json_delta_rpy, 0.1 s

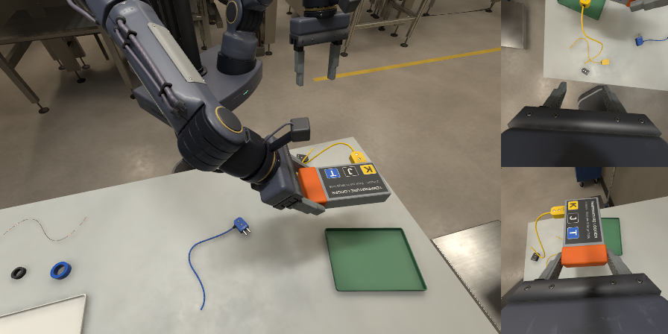R 631 -295 195, 49 52 -70, 73 -69 0, 79. L 502 -68 266, 22 -14 -96, -58 -82 -1, 68. Camera 705 -552 575, -40 47 -79, 78 63 -2

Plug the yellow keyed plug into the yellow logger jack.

{"right": {"position": {"x": 19.0, "y": 0.8, "z": -4.5}, "rotation": {"roll": 0.0, "pitch": -0.1, "yaw": -1.6}, "grip": 0.62}, "left": {"position": {"x": -6.7, "y": 14.1, "z": -0.1}, "grip": 0.64}}
